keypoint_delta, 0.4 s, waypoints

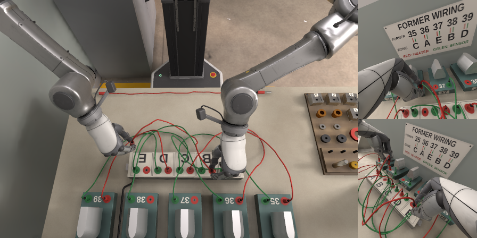R -175 664 211, 28 95 15, 31 6 -95, 1, tips 16 38 135, 21 62 136, 7 48 68, -11 46 60. L 78 659 125, -29 95 -12, -27 4 96, 1, tips 16 -38 135, 21 -62 137, 7 -49 68, -11 -47 60. Base. Camera 844, -3 92 40, 100 4 0

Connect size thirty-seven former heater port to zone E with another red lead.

R497528448549478506548476515t505521492i500478491m500500500r500500500 L483537453454476481453477490t504476491i500524490m500501501r500500500 B500500500
